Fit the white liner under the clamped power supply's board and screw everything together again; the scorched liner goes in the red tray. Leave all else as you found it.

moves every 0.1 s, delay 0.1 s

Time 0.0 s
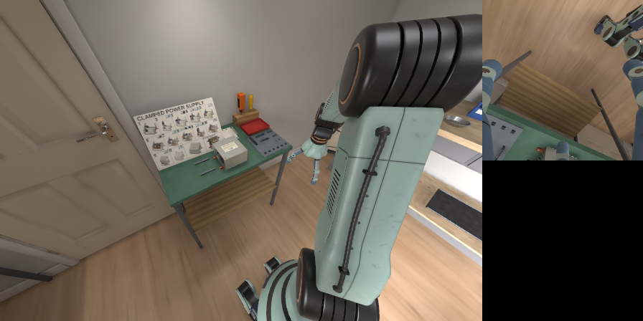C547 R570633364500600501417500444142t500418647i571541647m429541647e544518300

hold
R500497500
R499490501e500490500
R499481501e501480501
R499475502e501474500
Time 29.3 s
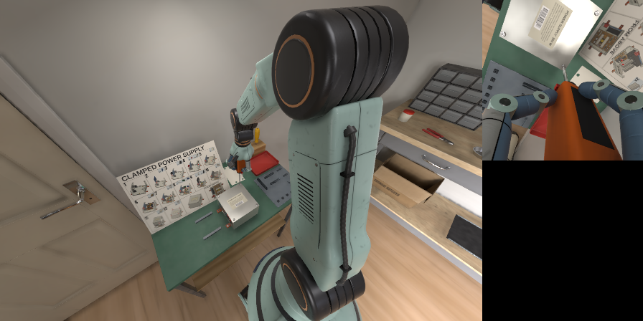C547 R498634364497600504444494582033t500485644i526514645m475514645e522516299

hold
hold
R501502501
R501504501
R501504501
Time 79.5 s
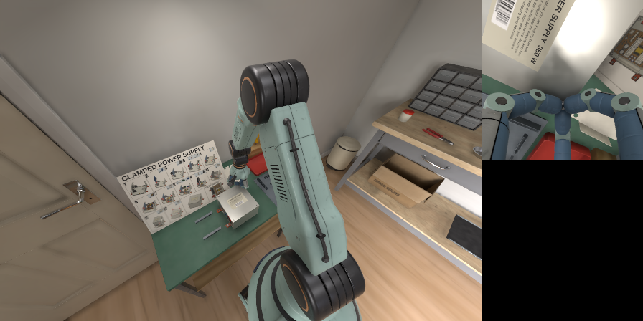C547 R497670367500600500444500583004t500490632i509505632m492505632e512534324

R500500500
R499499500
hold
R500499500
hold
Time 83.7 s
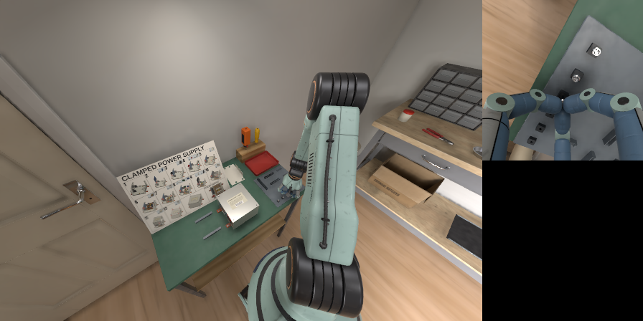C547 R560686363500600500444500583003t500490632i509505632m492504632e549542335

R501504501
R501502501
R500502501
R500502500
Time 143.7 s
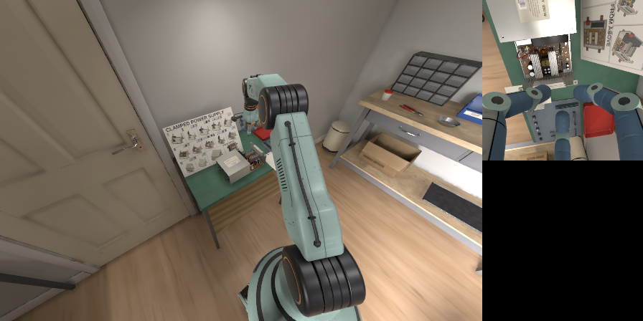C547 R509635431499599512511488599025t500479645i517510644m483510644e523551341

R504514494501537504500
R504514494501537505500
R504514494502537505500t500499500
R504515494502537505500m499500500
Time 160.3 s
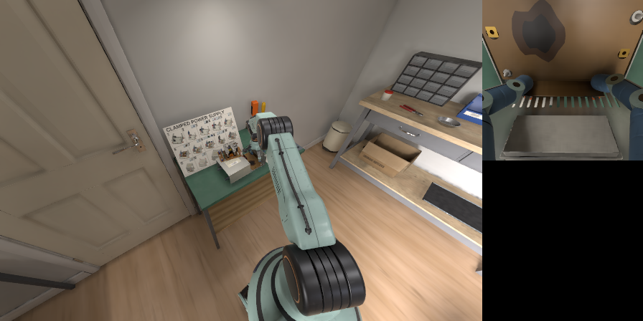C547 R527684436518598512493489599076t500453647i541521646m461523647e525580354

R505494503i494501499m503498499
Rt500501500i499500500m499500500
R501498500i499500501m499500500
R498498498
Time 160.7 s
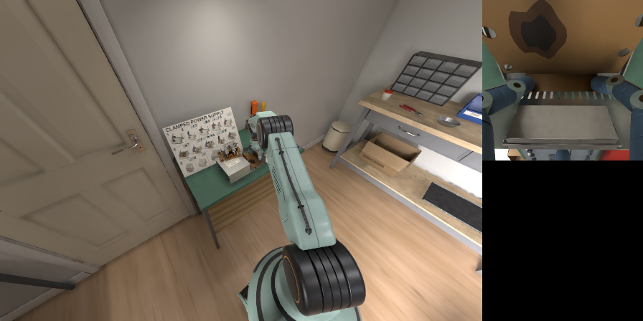C547 R528683437520597513492488599073t500455646i539522646m463522646e524579353

R494497496
R493494495499500501500t500500501
R494491495498500503500t500499500i501500500
R496493497
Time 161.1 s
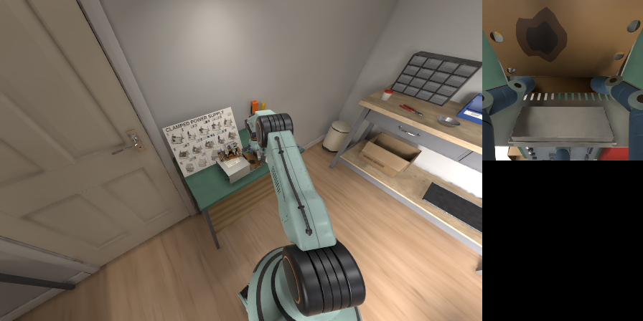C547 R526681435519597513492489599073t500456647i538523647m461522646e523577353

hold
hold
hold
R500507500
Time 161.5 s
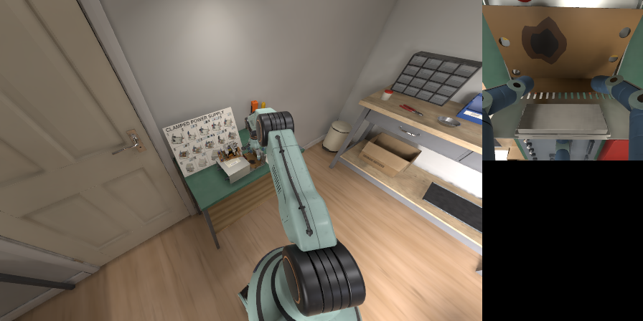C547 R525679434517598512492490599074t500455646i539522647m461522646e523575352

R501513501
R502512502
R503507502
R504503503
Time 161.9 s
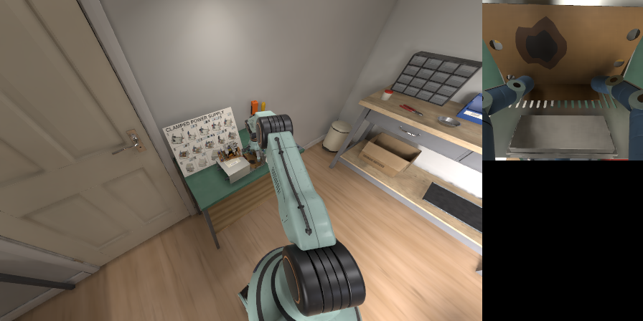C547 R526684435517598511492490599074t500455646i539522647m461522646e524579353

R506501504501500499500
R506500504
R505500504501500499500
R503499502
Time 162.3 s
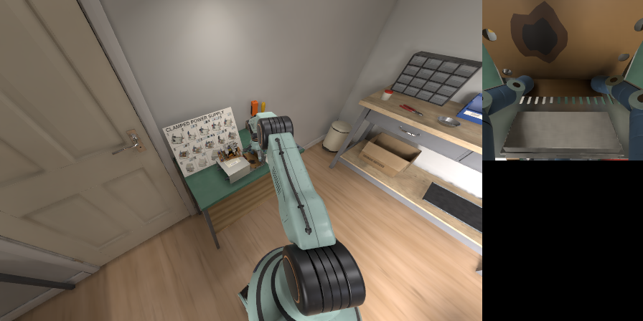C547 R528684436518598512492489599075t500454646i539522647m461522646e524580354

R502497501501499498500t500502500
R502495501
R502494501t500503500
Ri499500500
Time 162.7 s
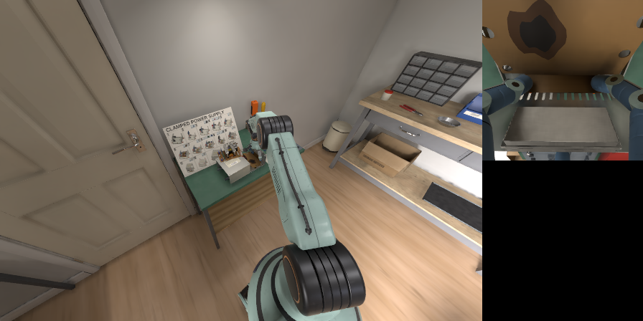C547 R528683437520597513491488599076t500453647i540522647m461522646e524579353

R500499500t500503500
R496499497t500503500
R493498495500500500500t500503500i498501499
R493494495499500502500t500501500i499500500
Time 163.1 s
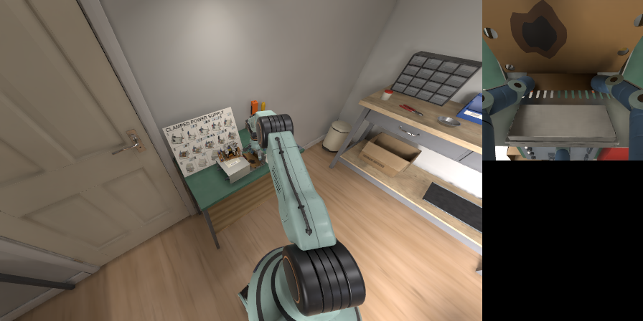C547 R527682436520597513491488599074t500456647i539522647m461522646e524578353

R494491496498500503500t500499500
R497493498
hold
hold
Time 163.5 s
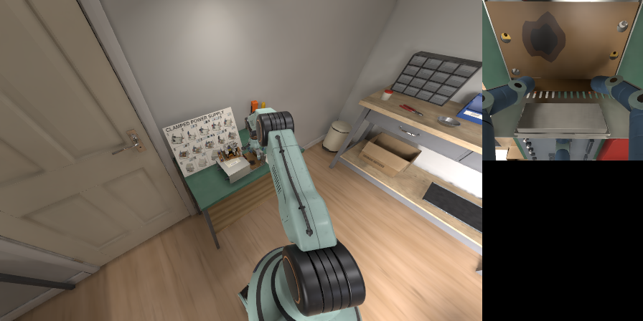C547 R525679435517598512492489599073t500456647i539522647m461522646e523575352

hold
R500507500
R501513500
R502512501
R503507502
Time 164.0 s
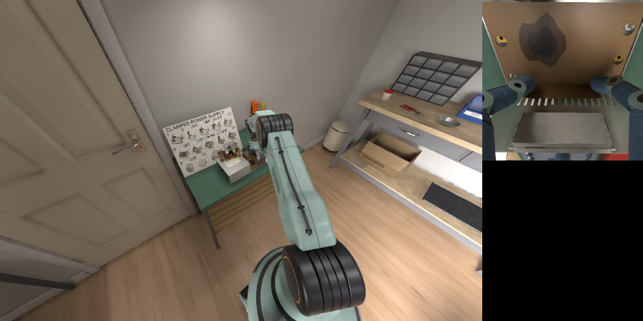C547 R525683435517598512492490599073t500456647i539522647m461522646e523577353

R505503503
R506501504501500499500
R506500504
R505499504
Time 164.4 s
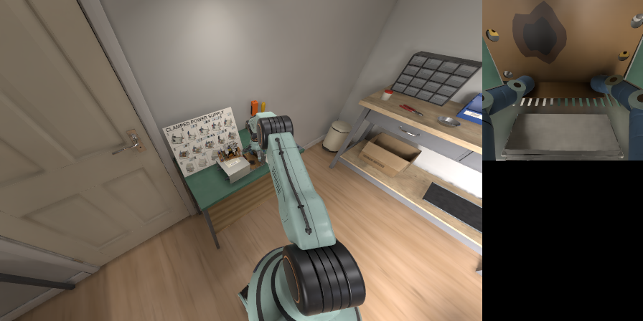C547 R527684436518598512491489599074t500455647i540522647m461522646e524580354

R504498503501500499500
R503497501501500498500
R502495501
R503494501t500504499
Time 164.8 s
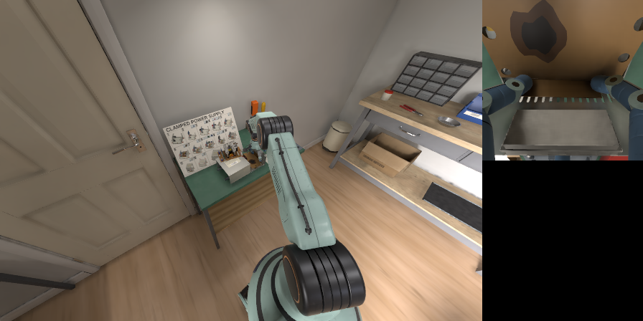C547 R528683436519597513492488599076t500453647i539522647m461522646e525580354

R502496501
R499499500t500502500
R496499498
R493498495
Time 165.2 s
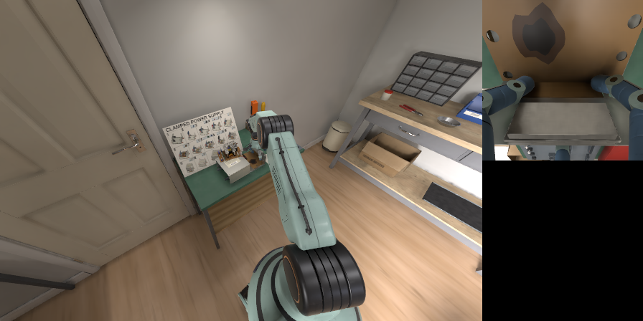C547 R528682437520597513492488599074t500455646i539522647m461522646e524579353

R492495494499500501500
R494491496498500503500t500499500
R497493498
hold
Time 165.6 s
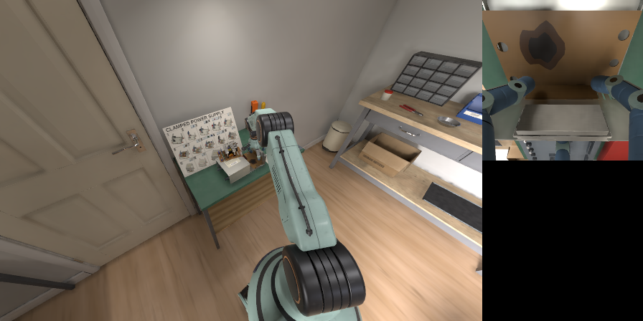C547 R525679435517598512492489599073t500456647i539522647m461522646e523576352

hold
hold
R496505509500500499500
R493509516501500498500
R495510513
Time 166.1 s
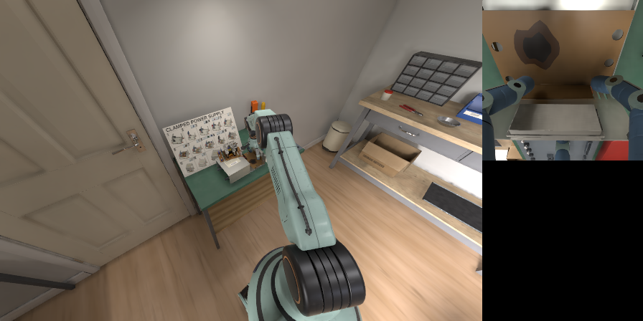C547 R524681437518598512492490599074t500455647i539522647m461522646e523578353

R498507505
R500506501
R500505499
R501499497
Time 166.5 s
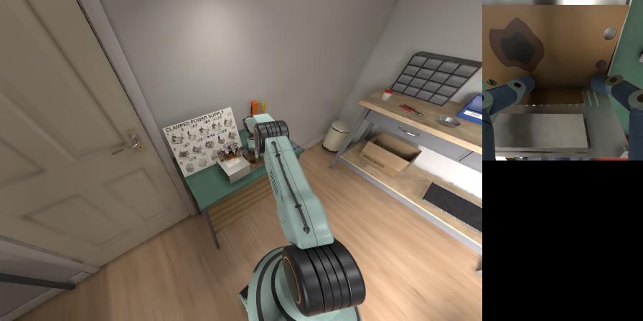C547 R523684439519597512492489599074t500455646i539522647m461522646e522585354

R502493494
R504489489500500501500
R506489486499500502500
R505493491
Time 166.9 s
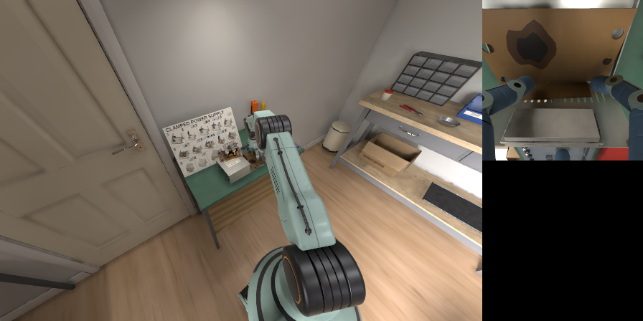C547 R524681436518598512492489599074t500455647i539522647m461522646e523579353

hold
R500500500
hold
R500497500t500506500i495497500m505497500
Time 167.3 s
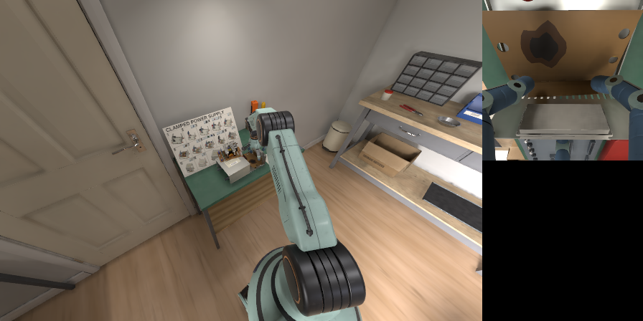C547 R525679434517598512492490599074t500455647i539522647m461522646e524575352

R499484500499500501500t500512500i489494500m510494500
R499469499t500512500i489494500m510494500
R499463493503497500500t500512500i489494500m511494500
R500467485507494499500t500512500i489494500m511494500
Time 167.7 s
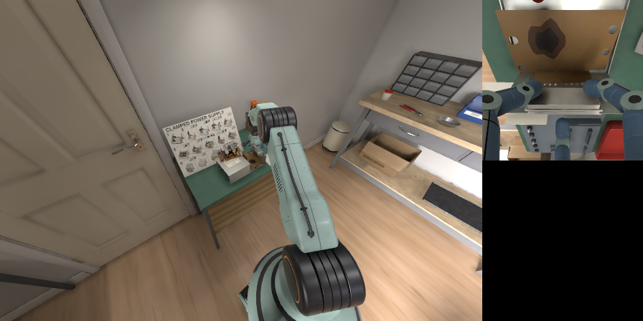C547 R525670434516598512491490599052t500467647i529517647m470517647e524571351

R502477477513491498500t500511500i490494500m510494500
R504489472517487498500t500504499i494496498m505497499
R504497469518485502500t500514494i482489491m517490492
R503501469516486507500t500504499i494497498m505497498
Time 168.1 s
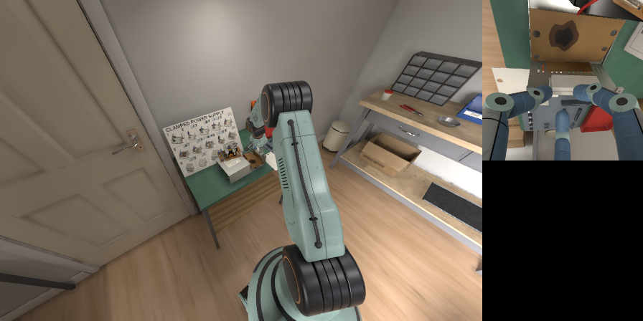C547 R526662424515593535475469592029t500478646i519511646m480511646e524549340

R500503476511489509500t500512495i485492492m515492492
R501503487507494507500t500494503i506504504m494504504
R504504494505496505500t500494503i508504504
R501506491504496506500
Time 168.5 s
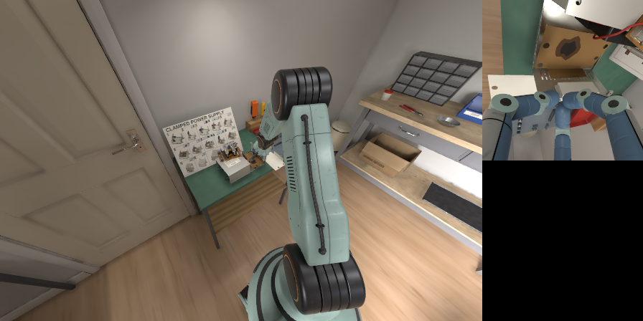C547 R527663416499586551467452581011t500484644i510506643m489507643e528539333

R499506489503495508500i505503502
R500507489504495510500
R501513486505494515500
R502517484506493520500
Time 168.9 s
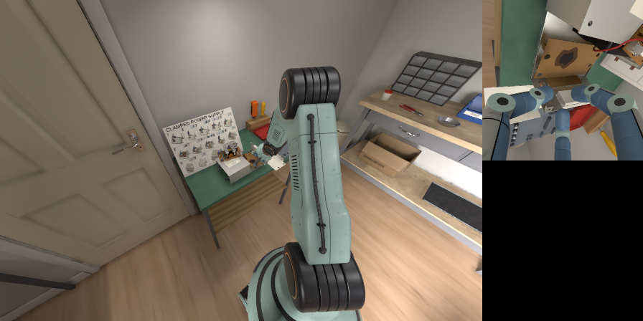C547 R526665412484582555468443576025t500479647i517510646m482510646e533539333

R501519484505493524500
R500519487504493525500
R500518491504493524500
R499519495504495521500
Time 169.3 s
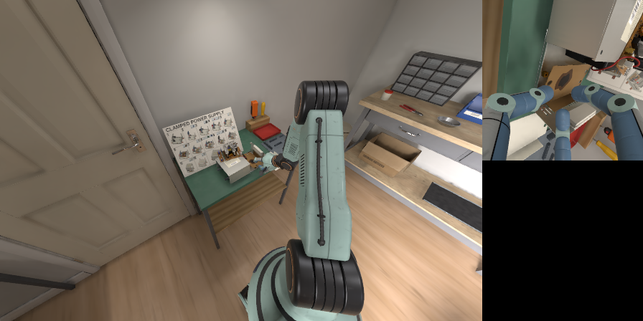C547 R525673406453567558483429568025t500479647i518510646m482511646e544548340

R495521502502497513500
R493519507501498505500
R495511505
hold
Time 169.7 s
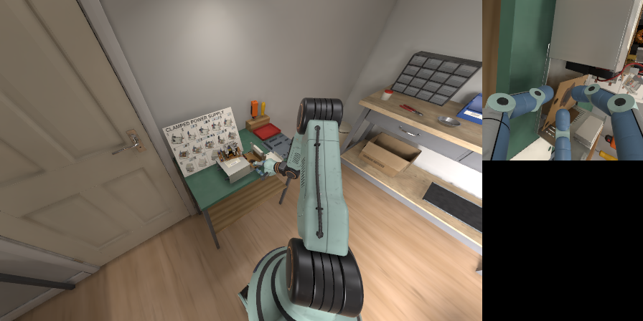C547 R523681406440556557492425566025t500479647i518510646m482510646e551562347

hold
R498503505500500501500
R496505510
R494505512
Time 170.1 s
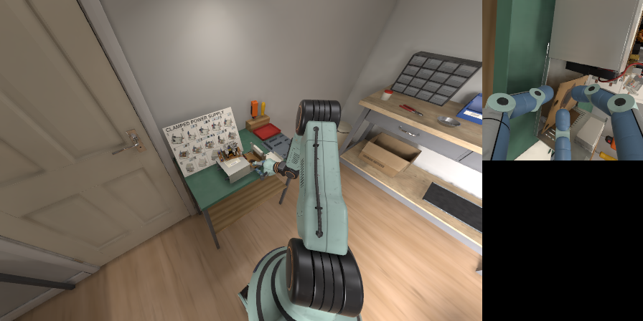C547 R522682408440556557493425566025t500479647i518510646m482511646e551563348

R493502512500501500500
R492500512
R492500512
R495500508
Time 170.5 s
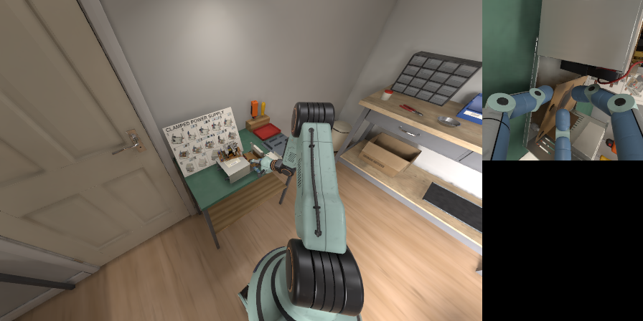C547 R519682413440556557493425566025t500479647i518510646m482511646e548566349

hold
hold
hold
Rt500505500i496498500m504498500
hold
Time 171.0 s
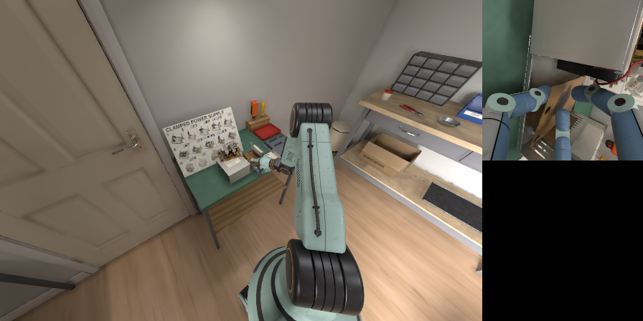C547 R518682415440556557493425566025t500479647i518510646m482511646e547566350

Rt500505500i496498500m504497500
Rt500505500i496497500m504497500
Rt500505500i496498500m504497500
Rt500501500i496497500m504497500
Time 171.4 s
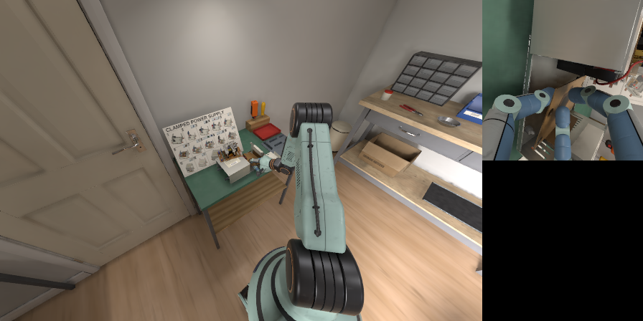C547 R518682415440556557493425566015t500485647i513508646m486508647e547566350

Ri496497500m505497500
Ri496497500m505496499
Ri496498500m505496499
Ri495498500m505496499
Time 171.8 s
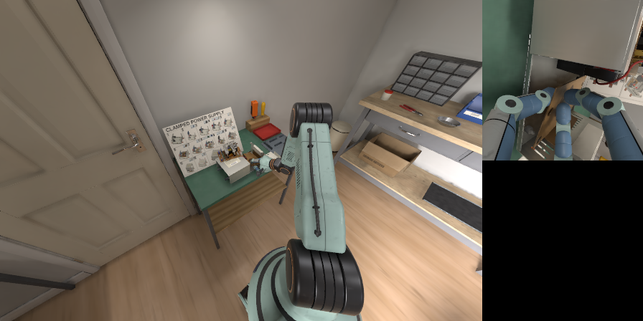C547 R518682415440556557493425566008t500485647i509505647m491506647e547566350

Rt500502499i497499500m503497500
Rt500508496i492496495m507495495
Rt500515493i485492489m514491489
Rt500518490i481489484m519487484
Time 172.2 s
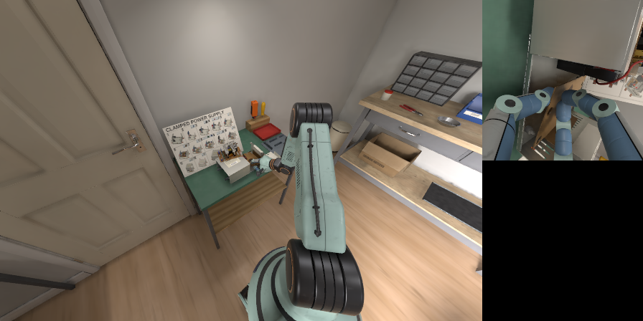C547 R518682415440556557493425566004t500485647i506503647m494505647e547566350

Ri482490486m518488486
Ri481490486
Rt500516492m517488487
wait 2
R497501497502499500500
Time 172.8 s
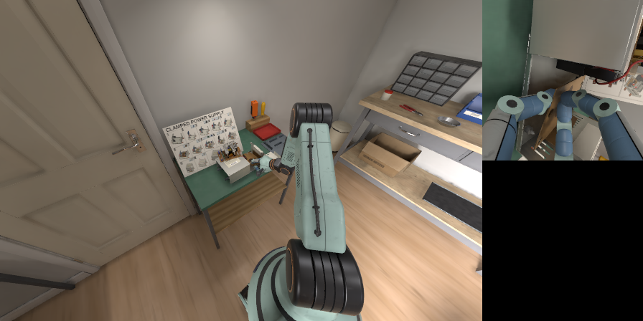C547 R518682415440555558494425565001t500488646i506503646m495505645e547566350

R495501495505497500500
R496501496507496497500
R497501497509495494500
R498501498512493493500
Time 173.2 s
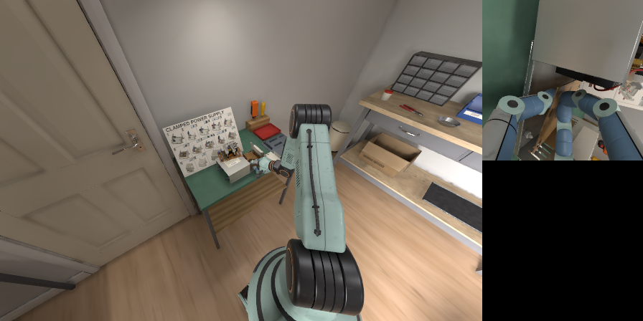C547 R517682413439552559490420560000t500488646i505502645m495505645e547568350

R499501499514492492500
R500501500513493493500
R500501500513494493500
R500500500513494494500
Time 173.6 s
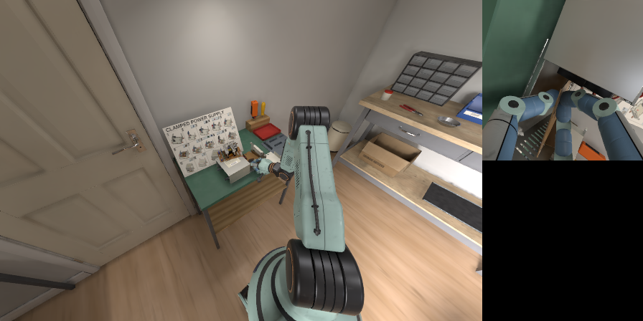C547 R516683413438547563476412542000t500489646i505502645m495504645e548570351

R500499500513495496500
R500497500513498502500
R501495500511501508500
R502495499511501511500i482491487
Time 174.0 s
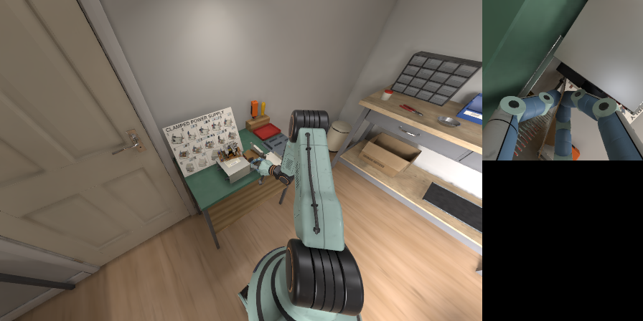C547 R516682413436537567470407522000t500490646i505501645m495504645e549574352

R502494500510500510500
R501496500506500506500
hold
hold
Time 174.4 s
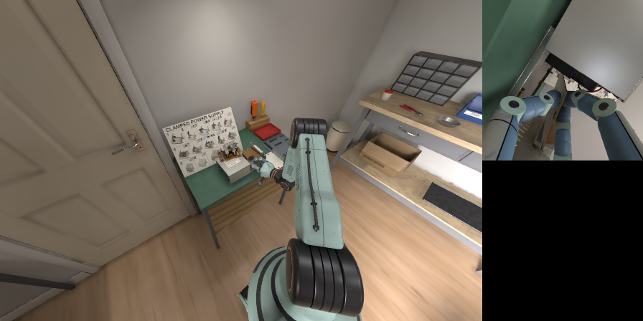C547 R517679413433519571482402509000t500490646i505501645m495504645e552582354

hold
hold
hold
R499501501
hold
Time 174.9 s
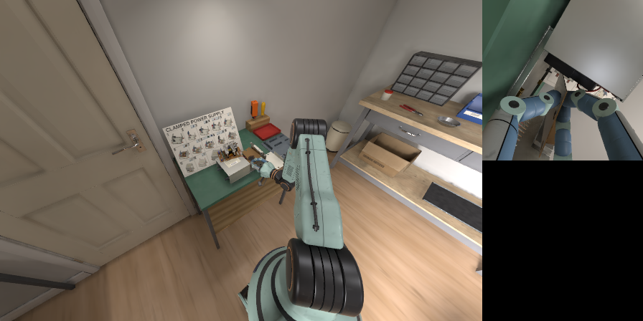C547 R517679413433519571482402509000t500490646i505501645m495504645e552582354

hold
hold
R508500488
R517500476
R524499467
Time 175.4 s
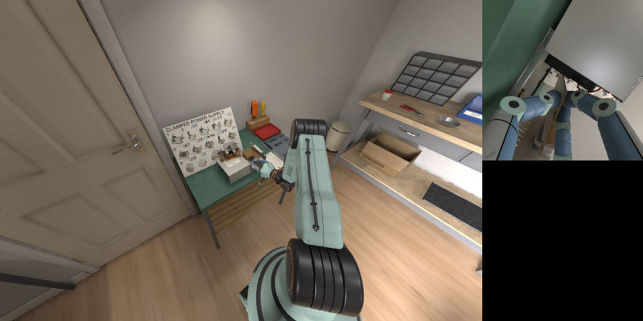C547 R518679411433519571482402509000t500490646i505501645m495504645e553582354

R525499463500500502500
R522497465500501510500
R518494470500503517500
R514490475501503520500
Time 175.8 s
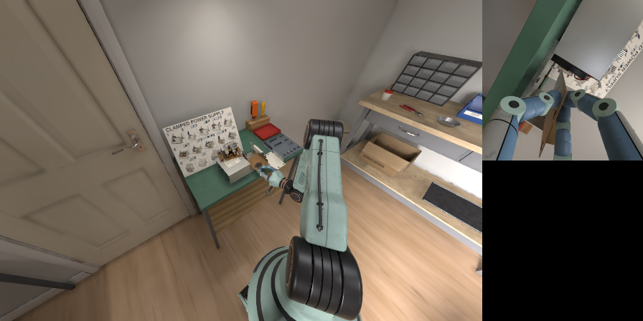C547 R528678396433515572488401510000t500490646i505501645m495504645e564582351

R509484479501502519500
R501472485500500512500
R492464491500497504500
R487472495500489500500
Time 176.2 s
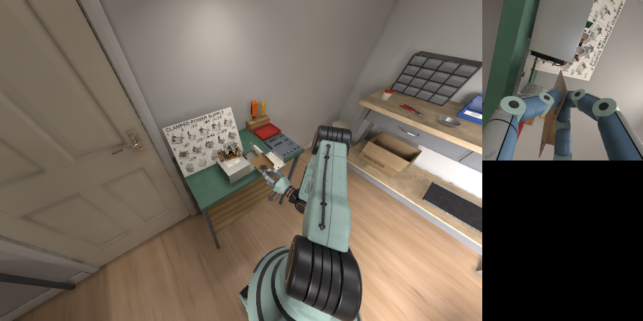C547 R531670387433499574513401510000t500490646i505501645m495503645e571585349

R486488496499482499500
R487497497500479500500
R484499498501478501500
R478500500501478499500
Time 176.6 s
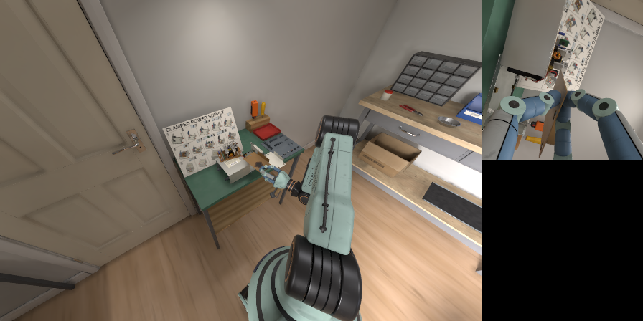C547 R525663385419500558510401513000t500490646i505501645m495503645e570577348

R473502503500478496500
R472503506500478496500
R472504507501479498500
R475506506501481500500
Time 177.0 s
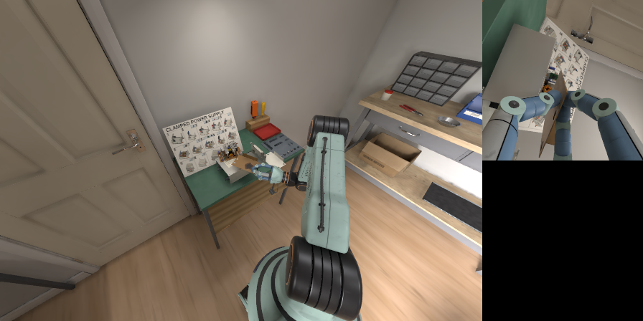C547 R514663385404502528502401515000t500490646i505501645m495503645e563578350

R480509504501485501500
R489511503501492501500
R496512501
R499508500
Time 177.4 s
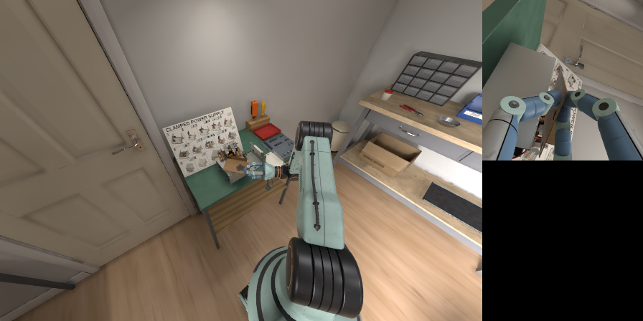C547 R505667386400502506499401513000t500490646i505501645m495503645e557585353

R500503500
hold
hold
Rt500510495i486493491m514492491
Rt500503498i495498497m505497497
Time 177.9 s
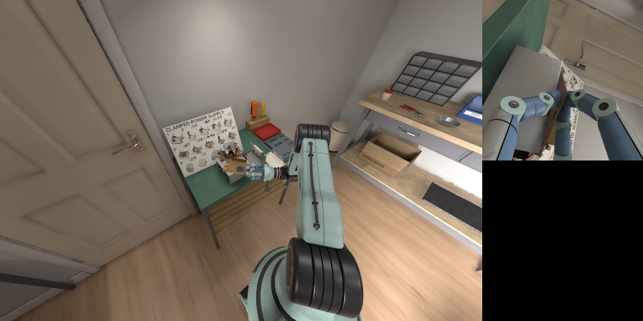C547 R505669386400502506499401513000t500490646i505501645m495504645e556587354

Rt500499500i501501500m499500500
Rt500497500i503502500m497501500
Rt500496500i504502500m496502500
Rt500490500i510506500m491505500
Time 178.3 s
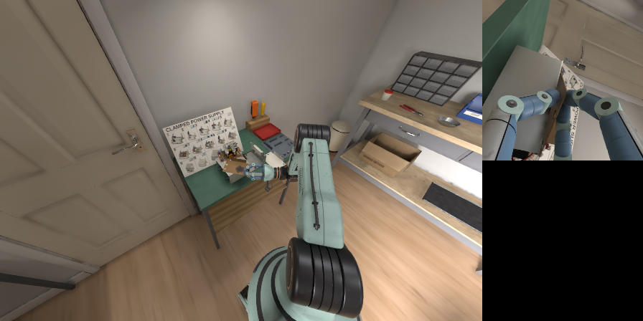C547 R505669386400502506499401513004t500487646i507503645m493505646e557587354

Rt500490500i509506501m491505500
Rt500495500i507506501
Rt500500501m496502501
Ri502502501
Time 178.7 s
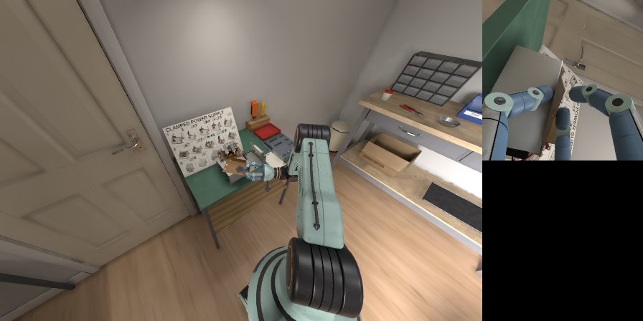C547 R505669386400502506499401513023t500478646i516509646m484510646e557587354

hold
Rm499500500
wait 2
R514500497
R529501495499500500500
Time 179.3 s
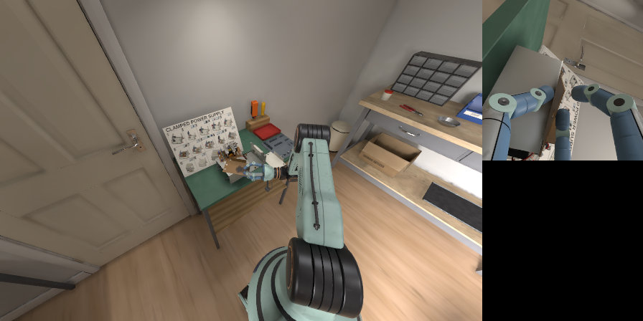C547 R506669386400502506499401513025t500480647i518510647m482510646e557587354

R539503496494504497500
R542505498489508494500
R542506500484512493500
R541508503481517493500
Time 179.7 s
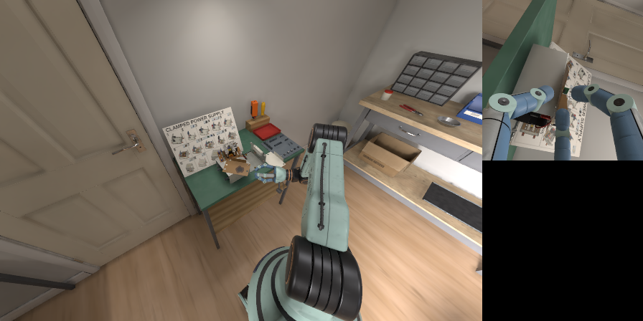C547 R523671385401508514495403525025t500480647i518510647m482510646e567585351

R539510504481519495500
R538511505482520497500
R536513508483521499500
R535514511484523501500
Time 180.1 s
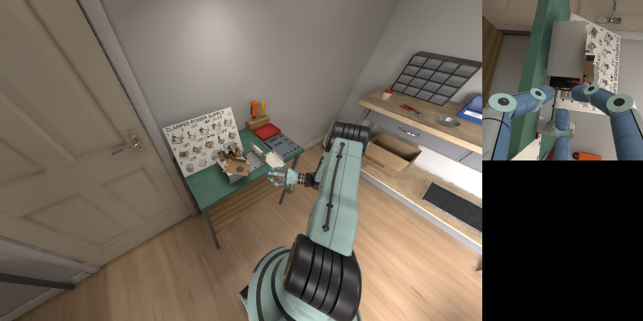C547 R540676387410521538502414552025t500480647i518510647m482510646e579580345

R534516514485523504500
R532518516487523507500
R530520517489524510500
R530520518491524512500
